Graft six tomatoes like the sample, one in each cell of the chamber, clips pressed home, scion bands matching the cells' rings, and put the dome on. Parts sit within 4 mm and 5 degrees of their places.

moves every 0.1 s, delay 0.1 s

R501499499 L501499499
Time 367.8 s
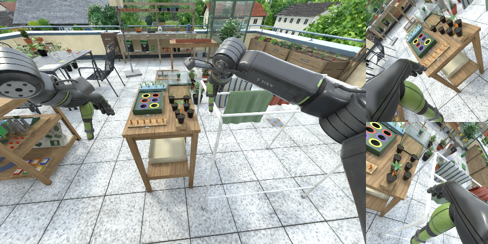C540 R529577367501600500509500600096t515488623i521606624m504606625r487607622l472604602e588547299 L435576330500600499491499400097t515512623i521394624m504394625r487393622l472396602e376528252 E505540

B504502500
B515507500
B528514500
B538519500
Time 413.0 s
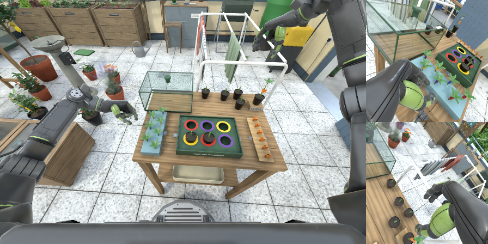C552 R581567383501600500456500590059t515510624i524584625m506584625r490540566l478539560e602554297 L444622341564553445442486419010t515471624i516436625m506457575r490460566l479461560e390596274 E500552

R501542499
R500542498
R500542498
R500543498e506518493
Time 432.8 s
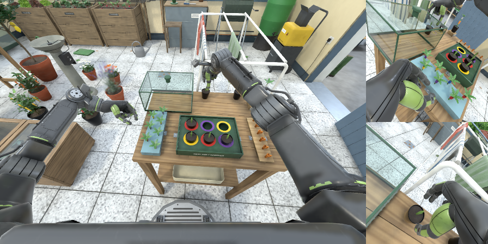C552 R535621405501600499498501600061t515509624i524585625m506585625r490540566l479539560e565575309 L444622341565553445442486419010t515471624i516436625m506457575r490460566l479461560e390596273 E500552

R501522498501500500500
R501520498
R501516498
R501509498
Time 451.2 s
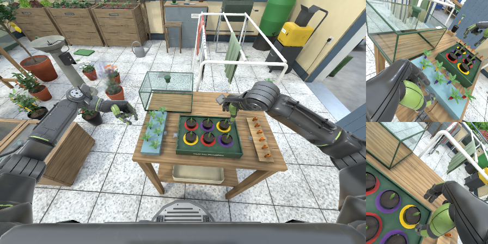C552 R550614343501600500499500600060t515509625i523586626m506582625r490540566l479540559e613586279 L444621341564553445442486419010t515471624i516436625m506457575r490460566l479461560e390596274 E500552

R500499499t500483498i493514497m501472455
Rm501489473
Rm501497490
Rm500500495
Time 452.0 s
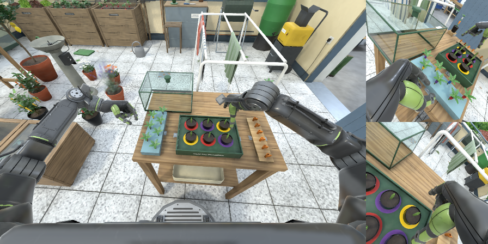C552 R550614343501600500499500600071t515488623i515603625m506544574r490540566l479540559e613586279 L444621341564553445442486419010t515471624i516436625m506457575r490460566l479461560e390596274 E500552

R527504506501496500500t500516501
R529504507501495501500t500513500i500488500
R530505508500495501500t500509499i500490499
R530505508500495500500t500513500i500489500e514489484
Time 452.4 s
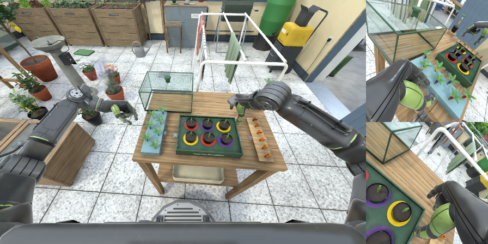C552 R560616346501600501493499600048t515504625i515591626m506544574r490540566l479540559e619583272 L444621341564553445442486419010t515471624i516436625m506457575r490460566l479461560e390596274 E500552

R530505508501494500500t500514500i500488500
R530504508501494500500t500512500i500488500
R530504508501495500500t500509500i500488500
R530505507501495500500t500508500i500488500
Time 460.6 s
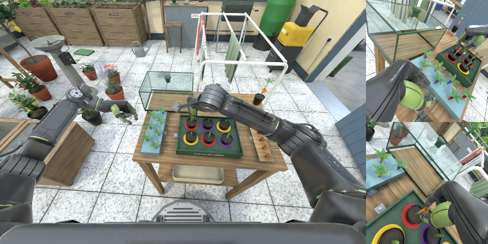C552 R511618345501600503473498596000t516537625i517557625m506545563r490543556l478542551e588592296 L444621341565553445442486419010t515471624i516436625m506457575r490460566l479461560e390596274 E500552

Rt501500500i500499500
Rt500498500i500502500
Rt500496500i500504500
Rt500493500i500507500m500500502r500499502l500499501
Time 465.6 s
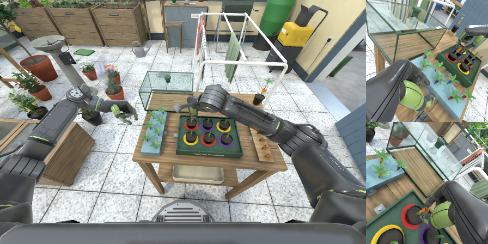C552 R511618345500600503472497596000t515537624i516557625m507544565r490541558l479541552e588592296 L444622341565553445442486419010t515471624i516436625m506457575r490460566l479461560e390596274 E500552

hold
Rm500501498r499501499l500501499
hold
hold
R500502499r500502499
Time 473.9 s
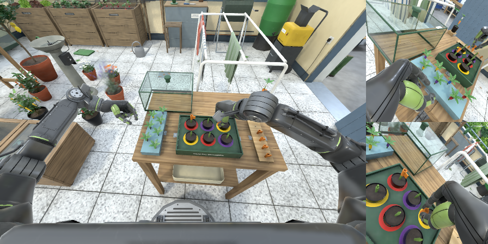C552 R536614332500600503473497596000t515536624i516556626m506545562r490542556l478541551e613587278 L444621341564553445442486419010t515471624i516436625m506457575r490460566l479461560e390596274 E500552

R450491487e457506535
R451492487e454506532
R460497489e460506523
R475505492
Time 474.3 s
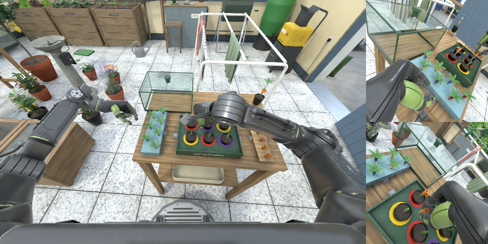C552 R514611327500600503472497596000t515536624i516556626m506545562r490542556l478541551e595591293 L444622341564553445442486419010t515471624i516436625m506457575r490460566l479461560e390596274 E500552

R489509496
R497505498
hold
R501499499
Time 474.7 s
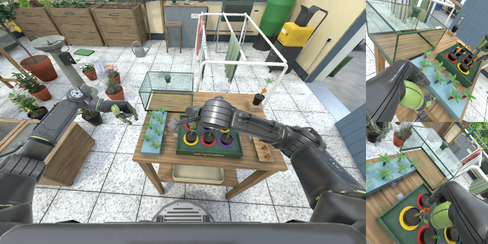C552 R510613326500600503472497596000t515536624i516556626m506545562r490542556l478541551e588594295 L444622341564553445442486419010t515471624i516436625m506457575r490460566l479461560e390596274 E500552

hold
hold
hold
R503499499
hold
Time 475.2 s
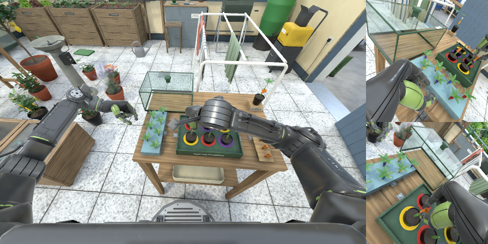C552 R510613326500600503472497596000t515536624i516556626m506545562r490542556l478541551e588594295 L444622341565553445442486419010t515471624i516436625m506457575r490460566l479461560e391596274 E500552

R502499498500501500500
hold
hold
R500503500500499500500
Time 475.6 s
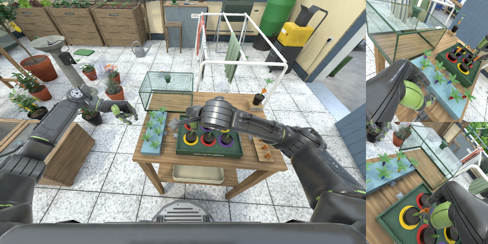C552 R510613326500600503473497596000t515536624i516556626m506545562r490542556l478541551e588594295 L444622341565553445442486419010t515471624i516436625m506457575r490460566l479461560e390596274 E500552

R500506500
R501507500
R501507499
R501507499
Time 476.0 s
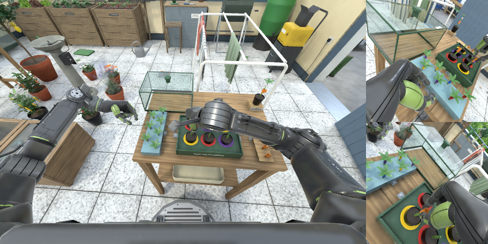C552 R510616326500600503472497596000t515536624i516556626m506545562r490542556l478541551e589595294 L444622341565553445442486419010t515471624i516436625m506457575r490460566l479461560e391596274 E500552

R501506499
R501503499
hold
hold
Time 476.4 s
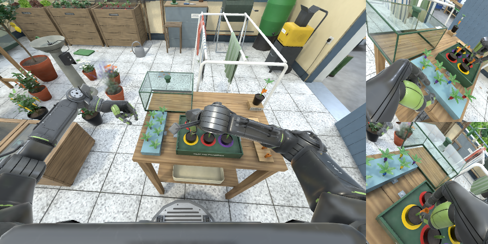C552 R510618326500600503472497596000t515536624i516556626m506545562r490542556l478541551e589596293 L444622341565553445442486419010t515471624i516436625m506457575r490460566l479461560e390596274 E500552

Rt501506498i501493498
Rt500501500i500499500
Rt500498500i500502500
Rt500496500i500504500
Rt500493500i499508499m500500502r500499502l500500502
Rt500493500m500497504r501497503l500499504
Rt500497500i499505500m500499506r500499506l500499503
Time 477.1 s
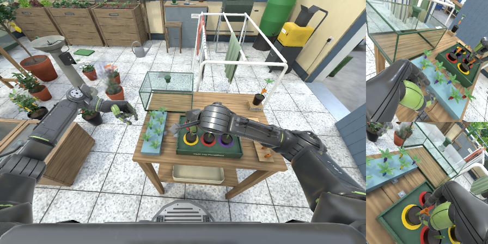C552 R510618326500600503472497596006t515532624i516560626m506545563r490542556l478541552e589596293 L444622341565553445442486419010t515471624i516436625m506457575r490460566l479461560e390596274 E500552

Ri499501500m500499508r500499504l501499505
R501494499r500500503l501499504
R501484498t500501500i500499500m500500505r500500502l501499504
R502482495r500500502l500500502
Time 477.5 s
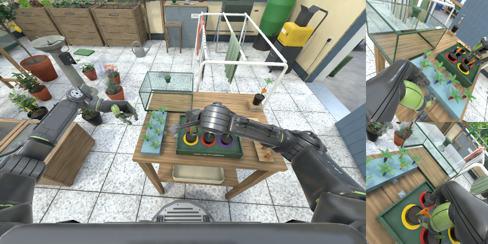C552 R510618326500600503472497596011t515529624i515565625m506543571r490540562l478539557e589596294 L444622341565553445442486419010t515471624i516436625m506457575r490460566l479461560e390596274 E500552

R505488489m500500502r500500502
R505496488m500500502r500500502
R504502491r500500502
R502506495
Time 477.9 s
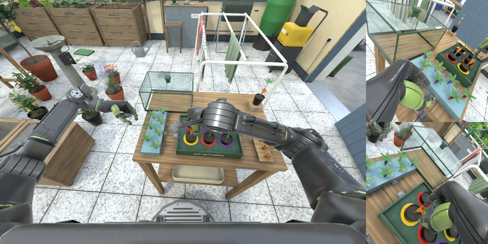C552 R511613323500600503472497596010t515529624i515565626m507543574r490540564l478539559e589594295 L444622341565553445442486419010t515471624i516436625m506457575r490460566l479461560e391596274 E500552

R501508497
R501509498
R502512497499500499500
R502513496
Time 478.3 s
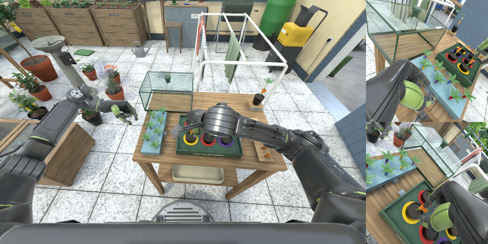C552 R511615322499600504473496596009t515529624i515564625m507543574r490540566l478539559e590595294 L444622341565553445443486419010t515471624i516436625m506457575r490460566l479461560e390596274 E500552

hold
R501508497
R501499498
R500494503e497493506
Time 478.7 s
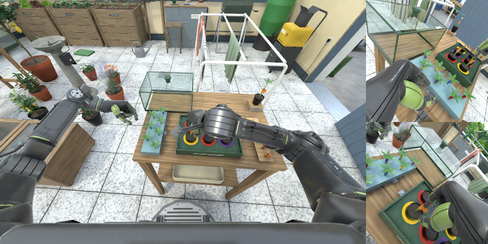C552 R511615323500600505473495596010t515529624i515565625m507543574r490540566l478539559e590596294 L444622342565553445442486419010t515471624i516436625m506457575r490460566l479461560e391596275 E500552

R498494511e497492507
R497499512
R498507507
R500511502
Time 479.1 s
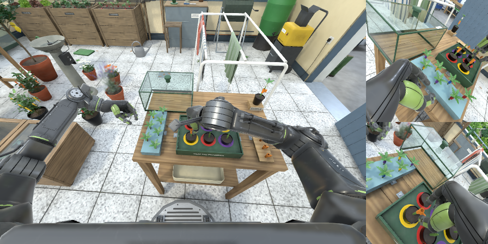C552 R510613325501600503472498596010t515529624i515565626m507543574r490540566l478539559e589593295 L444621341564553445442486419010t515471624i516436625m506457575r490460566l479461560e390596274 E500552

R501511500
R502507499
hold
hold
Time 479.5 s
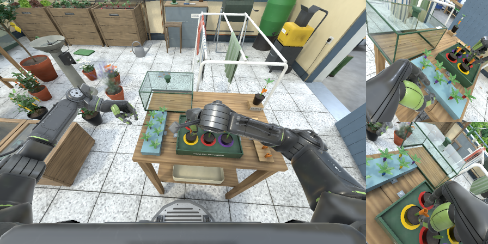C552 R510618326501600503472498596010t515529624i515565626m507543574r490540566l478539559e589595294 L444621341565553445443486419010t515471624i516436625m506457575r490460566l479461560e390596274 E500552

hold
R500499499t500505500i501494500
R499499499
Ri500494500
Rt500504500i500494500
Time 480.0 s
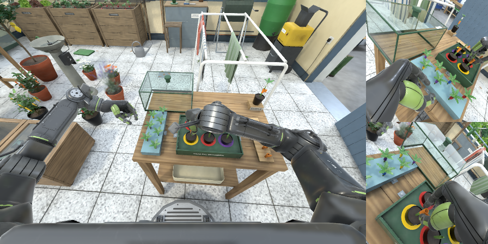C552 R510618326501600503472498596003t515533624i516560626m507543574r490540566l478539559e589595294 L444621341565553445442486419010t515471624i516436625m506457575r490460566l479461560e390596274 E500552

Rt500504500i500494500
Rt499500500i501494500
Rt500504499i501495498m500500499
Rt501510497i502491496m500500497r500501498l501500498
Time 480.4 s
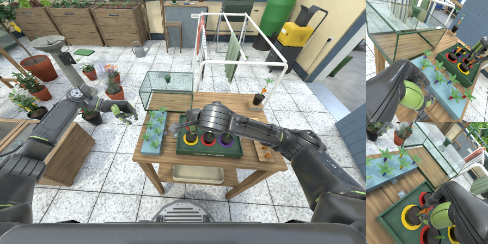C552 R510618326501600503472497596001t515534625i516556627m506543574r490540566l478539559e589595294 L444621341565553445442486419010t515471624i516436625m506457575r490460566l479461560e390596274 E500552

Rt502515495i502488494r500500497
Rm500500497l501501497
R501497499t502514495i502487495m500500497r500500497
R501495499m500500497r500500497l501500498
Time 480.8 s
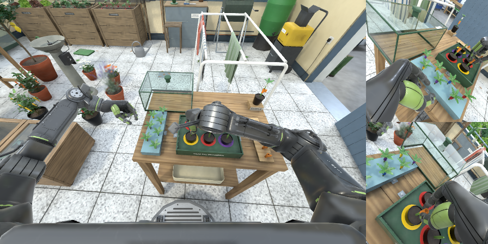C552 R510618326501600503472498596000t515536624i516556625m507544571r490540563l479540557e589595294 L444621341565553445442486419010t515471624i516436625m506457575r490460566l479461560e390596274 E500552

R501495499m500500497l500500498
Rm500500497r500500497l500500498
hold
Rm500500497r500501497l500501498
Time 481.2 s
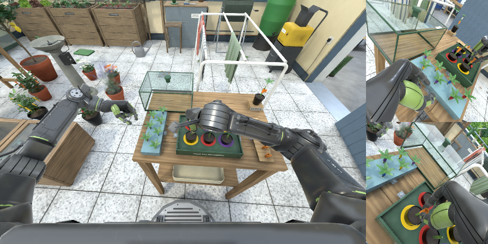C552 R510617326501600503472498596000t515536624i516556625m507544567r490540560l479540554e589595294 L444621341565553445442486419010t515471624i516436625m506457575r490460566l479461560e390596274 E500552

hold
R501501499m500500497r500501498l500501498
R502504499
hold
Rm500501498r499501499l500501499
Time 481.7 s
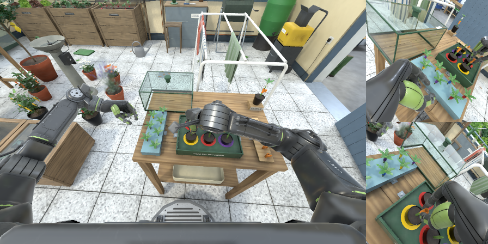C552 R510618326501600503472498596000t515536624i516556625m507544564r490541557l478541552e589595294 L444621341565553445442486419010t515471624i516436625m506457575r490460566l479461560e390596274 E500552

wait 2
Rt501506498i501493498m500500501
Rt500499500i500499500m500499501r501499500l500499500
Rt500498500i500502500
Rt500496500i500504500
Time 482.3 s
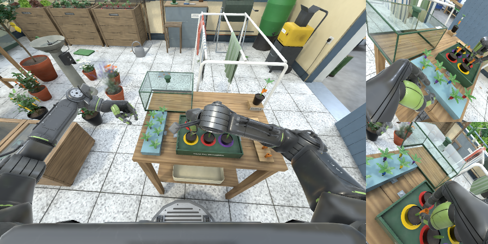C552 R510618326501600503472498596001t515534624i516557626m507544563r490541556l478542551e589595294 L444621341565553445442486419010t515471624i516436625m506457575r490460566l479461560e390596274 E500552

Rt500494500i499508499m500500502r500499502l501499502
Rt500494500m500499505r499501505l501498503
Rt500498500i499505500m500500504r499499506l501498505
Rm499500507r500500504l500499503
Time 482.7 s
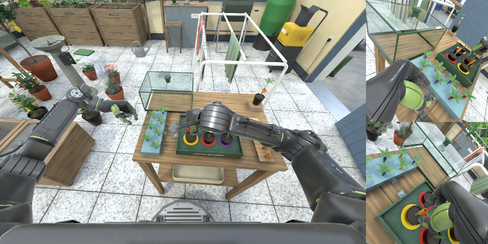C552 R510618326501600503472498596010t515528624i515564625m507543567r490541559l479540553e589595294 L444621341565553445442486419010t515471624i516436625m506457575r490460566l479461560e390596274 E500552

R502493499r500500502
R503482499i500499500m500500505r500500502l500500502
R515480500m500500502r500500502
R535490503m500500502r500500502
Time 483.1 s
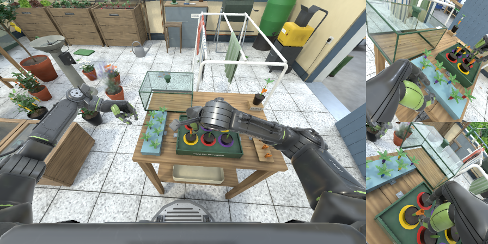C552 R511614326500600503472497596010t515529624i515565626m506543573r490540563l478539557e589594295 L444621341565553445442486419010t515471624i516436625m506457575r490460566l479461560e390596274 E500552

R550501505r500500502l501500502
R555505505r500500502e552489464
R555506505e549485461
R554506505l500500501e544483459
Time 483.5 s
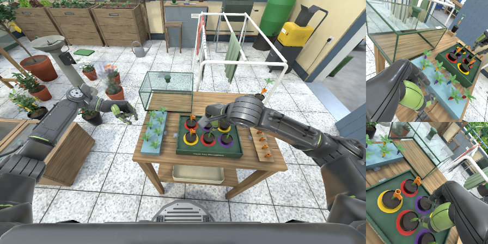C552 R531614329500600503472497596010t515529624i515565625m506543574r490540566l479539559e606590284 L444621341564553445443486419010t515471624i516436625m506457575r490460566l479461560e390596274 E500552

R553507505e539481457
R554506505
R554506506
R554507506
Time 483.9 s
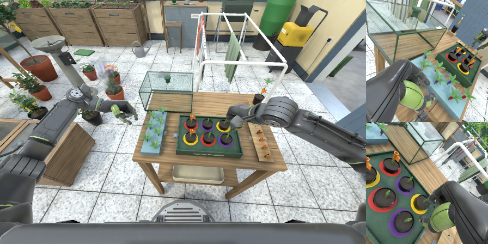C552 R555617331500600502472498596010t515529624i515565625m506543574r490540566l479539559e623582266 L444622341565553445443486419010t515471624i516436625m506457575r490460566l479461560e390596274 E500552

R553506505
R553506505
R552507506
R551510506
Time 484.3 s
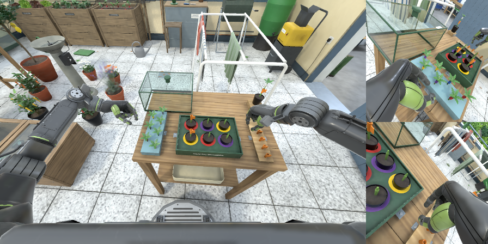C552 R577621334500600502472498596010t515529624i515565625m506543574r490540566l479539559e631571251 L444622341564553445443486419010t515471624i516436625m506457575r490460566l479461560e390596274 E500552

R541514504
R523518501
R508516499
R501508499
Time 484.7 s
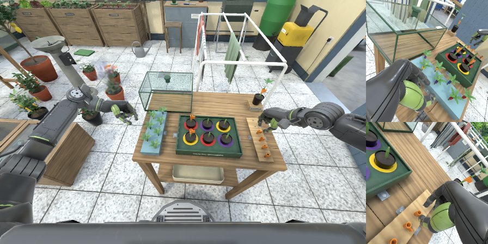C552 R592628335500600502472498596010t515529624i515565625m506543574r490540566l479539559e633566245 L444622341564553445443486419010t515471624i516436625m506457575r490460566l479461560e390596274 E500552

hold
hold
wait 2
R499498500
R498498500
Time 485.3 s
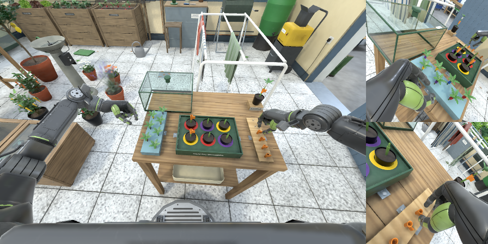C552 R592629335501600502472498596010t515529624i515565625m506543574r490540566l479539559e633567245 L444622341564553445442486419010t515471624i516436625m506457575r490460566l479461560e390596274 E500552

hold
hold
hold
R500506499500500501500
R500513500
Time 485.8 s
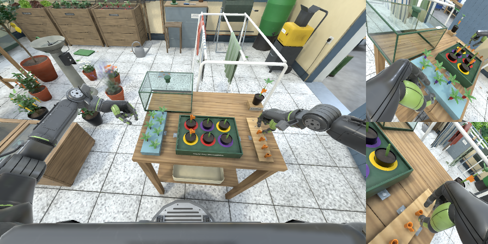C552 R591629336500600502472498596010t515529624i515565625m506543574r490540566l479539559e633567245 L444622341564553445443486419010t515471624i516436625m506457575r490460566l479461560e390596274 E500552

R499515499
R499512499
R499507499
hold
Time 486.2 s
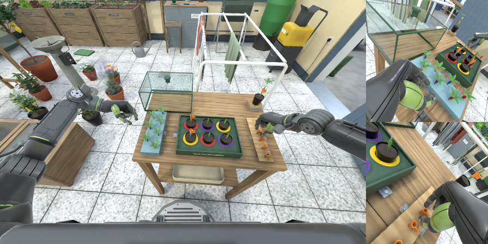C552 R591634336500600502472498596010t515529624i515565625m506543574r490540566l479539559e633569246 L444622341564553445443486419010t515471624i516436625m506457575r490460566l479461560e390596274 E500552

R500499499
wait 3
Rt500504500i501495500
hold
Rt500504500i500495500
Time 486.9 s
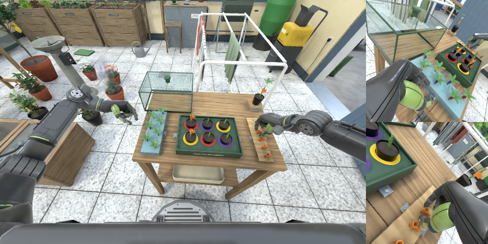C552 R591635336500600502472498596009t515530624i515564626m506543574r490540566l479539559e633569246 L444622341564553445443486419010t515471624i516436625m506457575r490460566l479461560e390596274 E500552

Rt500504500i500495500
Ri500495500
Rt500503500i501494500
Rt499500500i501498499
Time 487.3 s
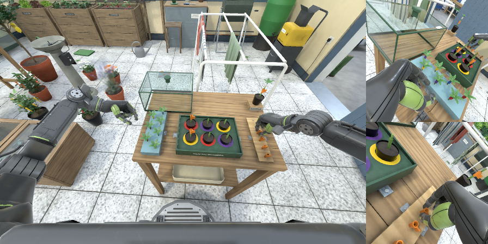C552 R591635336500600502472498596001t515535624i516558626m506543574r490540566l479539559e633569246 L444622341564553445443486419010t515471624i516436625m506457575r490460566l479461560e390596274 E500552

Rt500504499i501493498r500500499
Rt501509497i502489496m500500497r500500497l500500498
Rt502513496i502486495l501500497
R500493499m500500497r500500497
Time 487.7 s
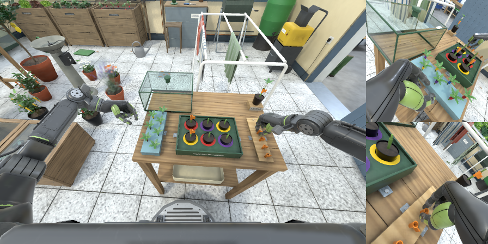C552 R591635336500600502472498596000t515535624i516557626m506543573r490540565l479539559e633569246 L444622341564553445442486419010t515471624i516436625m506457575r490460566l479461560e390596274 E500552

R500482499t502512496i502486495m500500497r500500497l501501497
R497470499m500500497r500500497
R491463500m500500497r500500497l500500498
R479465502m500500497r500500497l500500498
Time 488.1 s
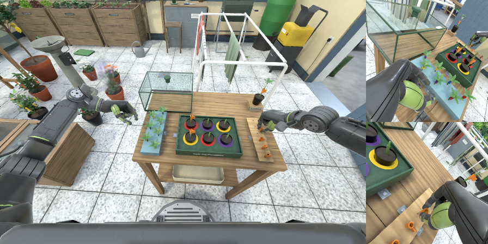C552 R591629336500600502472498596000t515536624i516556626m506544569r490540561l479540555e633567245 L444622341564553445442486419010t515471624i516436625m506457575r490460566l479461560e390596274 E500552

R464475504
R453484506m500500497r500501497l500501498
R448488506e486523536
R447490506m500500497l500501498
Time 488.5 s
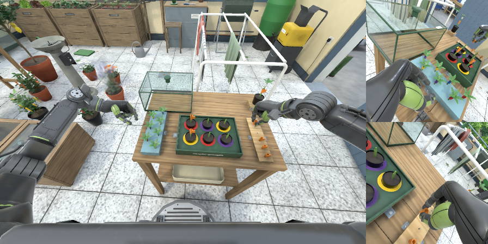C552 R577618338500600502472498596000t515536624i516556626m506544566r490540558l479540553e631572253 L444622341564553445442486419010t515471624i516436625m506457575r490460566l479461560e390596274 E500552

R447491506
R447491505m500501498r499501499l500501499
R448491505500500499500
R448491506
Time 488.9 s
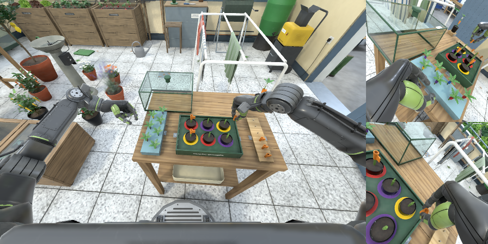C552 R555614341500600502473498596000t515536624i516556626m506544564r490541557l478541551e621581270 L444621341564553445442486419010t515471624i516436625m506457575r490460566l479461560e390596274 E500552

R448491506
R457496505501500500500
R472505502
R487508500
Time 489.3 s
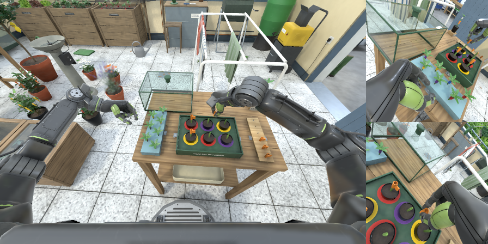C552 R534611343501600503473498596000t515536624i516556626m506545563r490542556l478542551e606587286 L444621341564553445442486419010t515471624i516436625m506457575r490460566l479461560e390596274 E500552

R497505499
hold
hold
hold
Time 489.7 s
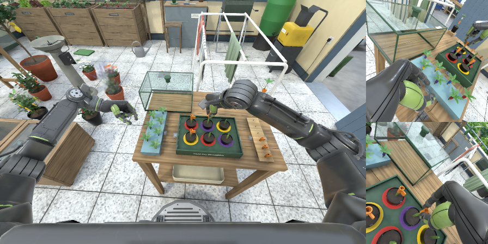C552 R530613344501600503473497596000t515536624i516556626m506545563r490542556l478542551e603588288 L444621341564553445442486419010t515471624i516436625m506457575r490460566l479461560e390596274 E500552

hold
hold
R502499499
hold
hold
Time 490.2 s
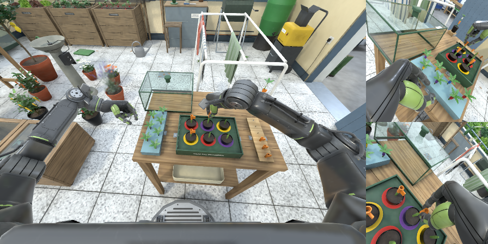C552 R531613344501600503473497596000t515536624i516556626m506545563r490542556l478542551e604588288 L444621341564553445442486419010t515471624i516436625m506457575r490460566l479461560e390596274 E500552

hold
R500502500
R500505500
R500506499
R501506499
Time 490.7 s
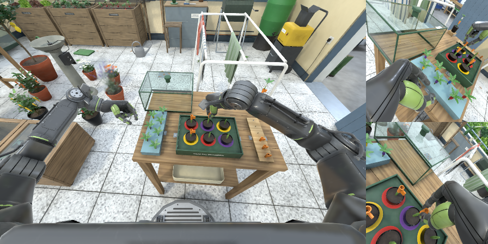C552 R530615344501600503473497596000t515536624i516556626m506545563r490542556l478542551e604589287 L444621341564553445442486419010t515471624i516436625m506457575r490460566l479461560e390596274 E500552

R501506499
R500506499499500500500
hold
hold
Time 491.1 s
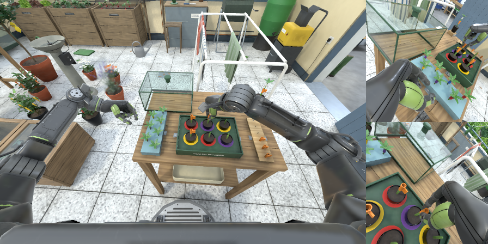C552 R530618344501600502473498596000t515536624i516556626m506545563r490542556l478542551e604590287 L444621341564553445442486419010t515471624i516436625m506457575r490460566l479461560e390596274 E500552

R501499499
hold
Rt502510497i501490497r500501500
Rt501503499i501497499
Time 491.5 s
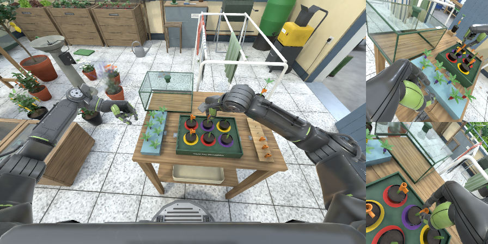C552 R530618344501600502473498596000t515536624i516556626m506545563r490542556l478542551e604590287 L444621341564553445442486419010t515471624i516436625m506457575r490460566l479461560e390596274 E500552

Rt500499500i500501500r500499500
Rt500497500i500503500r500499500
Rt499495500i499505500
Rt500493500i499508499m500498503r500500503l501498502
